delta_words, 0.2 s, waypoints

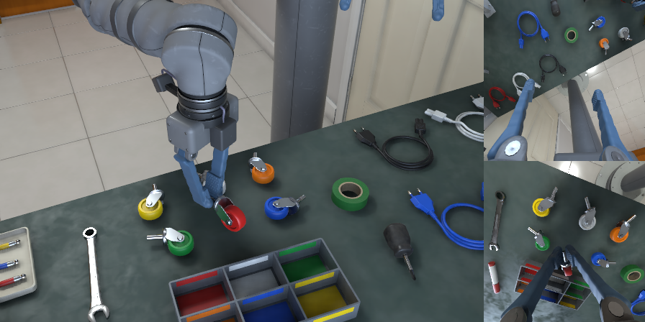R -56 534 519, -1 100 -2, 62 3 78, 6. L 229 326 721, 0 100 0, -96 0 27, 124. Camera 1413, 0 67 74, 100 1 0

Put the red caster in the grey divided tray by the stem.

R left 12 up 34 near 27 tipnear 6 ccw 17 tipleft 6 close 6
